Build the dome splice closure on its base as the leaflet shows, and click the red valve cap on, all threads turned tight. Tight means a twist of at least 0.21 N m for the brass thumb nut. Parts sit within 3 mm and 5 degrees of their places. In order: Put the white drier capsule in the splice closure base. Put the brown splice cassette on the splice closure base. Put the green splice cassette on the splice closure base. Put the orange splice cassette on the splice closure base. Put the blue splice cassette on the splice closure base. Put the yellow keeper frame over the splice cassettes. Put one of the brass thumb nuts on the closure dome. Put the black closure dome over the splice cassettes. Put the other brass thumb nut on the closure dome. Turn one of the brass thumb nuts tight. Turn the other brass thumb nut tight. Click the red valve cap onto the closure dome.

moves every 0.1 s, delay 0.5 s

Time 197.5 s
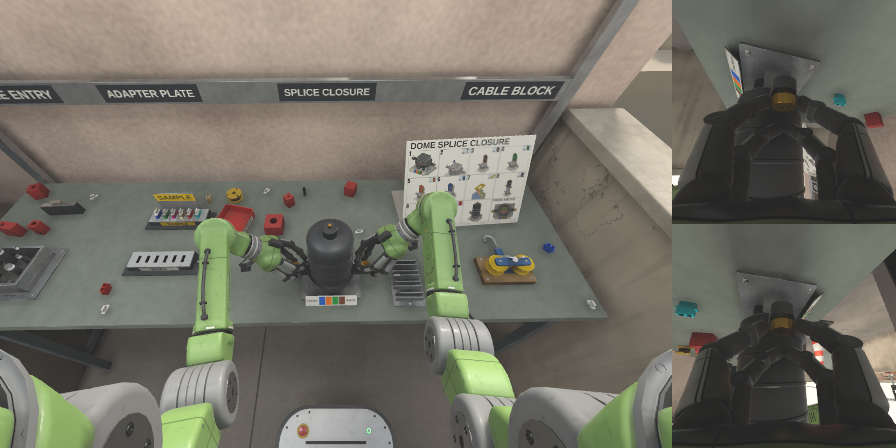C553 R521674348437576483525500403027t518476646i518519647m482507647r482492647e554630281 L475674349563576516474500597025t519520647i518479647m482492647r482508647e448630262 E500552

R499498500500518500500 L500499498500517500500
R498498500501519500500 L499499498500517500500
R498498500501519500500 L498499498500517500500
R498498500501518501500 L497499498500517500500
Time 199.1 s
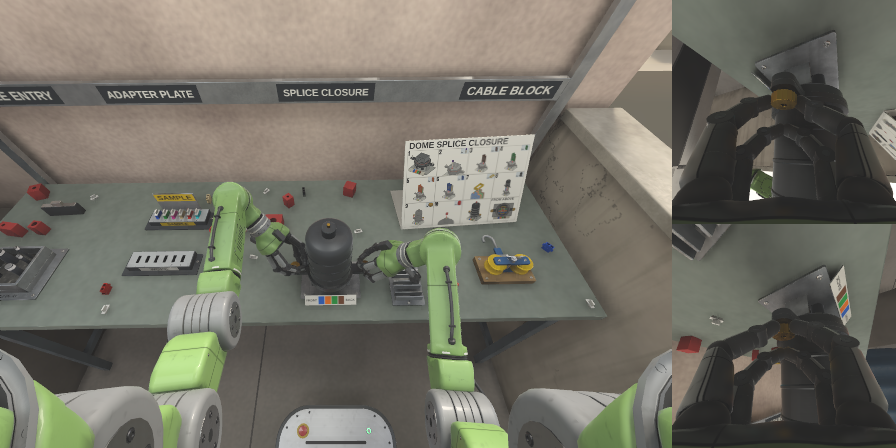C553 R522674349446578532449499414009t519489642i518514645m482505646r482495645e550640254 L475674347558576471545500589019t519517646i518482647m482495645r482505645e446619289 E500552

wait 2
Lt499478490i501533482m500529481r500471481
Lt499484494i501524488m500521488r500479488
Lt500489496i501518492m500515492r500485492
Lt500492498i501514494m500511495r500489495
Lt500494499i501511496m500508497r500492497
Lt500495499i501508497m500506498r500494498
Lt500496498i501506497m500504498r500496498
Lt500496499i501505498m500503499r500497499
Lt500497499i501504498m500502499
Lr500498499
R494498506i500468482m500468478r500531479 L497500501t500498499i500503499m500501499r500498499
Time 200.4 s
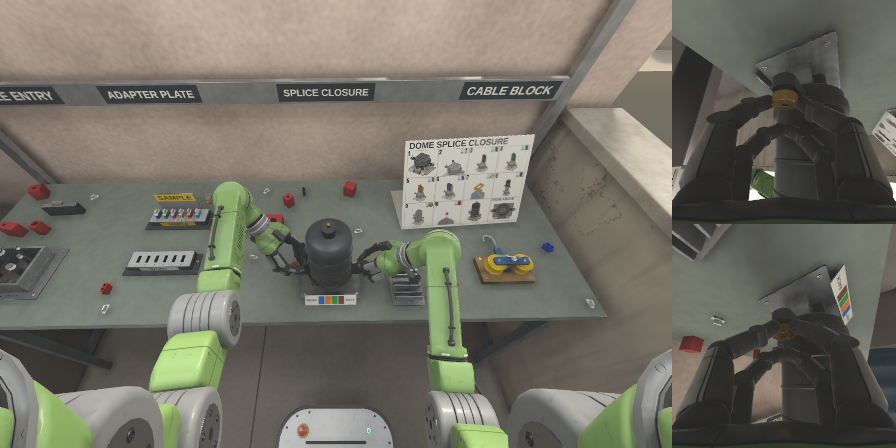C553 R522674349446578532448500414008t519489642i518514645m482505646r482495645e550640254 L474673347558576471546500589021t518519647i518482647m482494646r482506646e445619290 E500552

R497497504502500502500t499508497i500476489m500478486r500522487 L496500501t500499500i500501500m500501500r500499500
R501497501502500503500t499497501i500494497m500499496r500501497 L496500502499499500500t500501500i500499500m500499500r500501500
R503496500502501503500t499490504i500507501m500515501r500485501 L494500503498499499500t500501500
R505496498503501503500t499488504i500509501m500517501r500483501 L493499503499500498500t500501500i500499500m500498500r500502500
R505497497t500489503i500509501 L493498502499500498500t500502500i500498500m500497500r500503500
R503499496501499502500t500496501i500506501r500493501 L493497501499499498500t500505500i500495500m500493500r500508500
R502498498501494501500i500502501 L495497500500495499500t500503500i500497500m500488500r500513500
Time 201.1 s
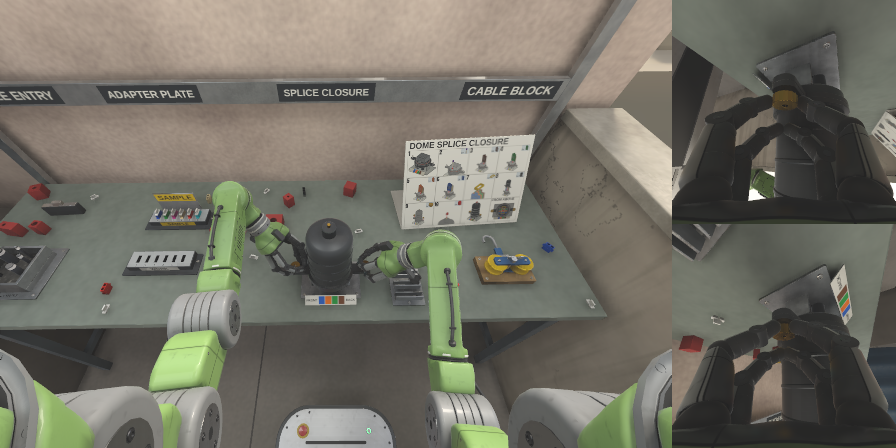C553 R522674349445577532448499414008t519489643i518514645m482505646r482495645e550640254 L474673347558576471545500589024t518521647i518480647m482493646r482507647e446619290 E500552

R502498500501489501500t500501500i500499500 L496497499500491500500t500500499i500500499m500489500
R501498501500485500500 L497498498500486500500t500497499m500492500
R501500501500482500500i500499500 L498499498500483500500
R501500502500480500500 L500500497500482500500i500501500
